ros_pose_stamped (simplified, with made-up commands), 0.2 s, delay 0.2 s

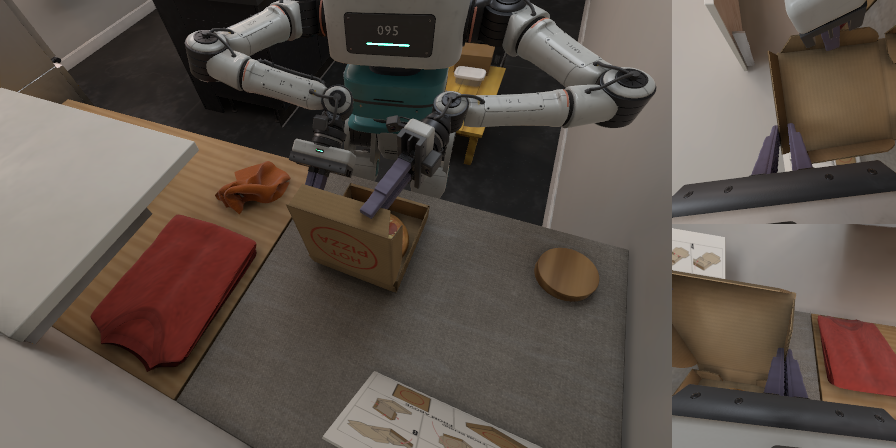R 572 -86 165, 82 -11 -56, -13 -99 0, 2. L 598 68 277, 92 -37 -15, -15 2 -99, 16. Base. Camera 954 175 770, -53 -26 -81, -29 95 -11
right_pose: {position: {x: 0.5717, y: -0.0855, z: 0.1650}, orientation: {x: 0.882, y: -0.060, z: 0.466, w: 0.030}}
right_gripper: {position: 0.0022}
left_pose: {position: {x: 0.5976, y: 0.0682, z: 0.2767}, orientation: {x: -0.435, y: 0.620, z: -0.548, w: 0.355}}
left_gripper: {position: 0.0163}
base: {forward: 0.0000, left: 0.0000, turn_left: 0.000}

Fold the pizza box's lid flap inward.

right_pose: {position: {x: 0.5717, y: -0.0854, z: 0.1654}, orientation: {x: 0.882, y: -0.060, z: 0.466, w: 0.031}}
right_gripper: {position: 0.0001}
left_pose: {position: {x: 0.5941, y: 0.0702, z: 0.2838}, orientation: {x: -0.503, y: 0.677, z: -0.464, w: 0.270}}
left_gripper: {position: 0.0161}
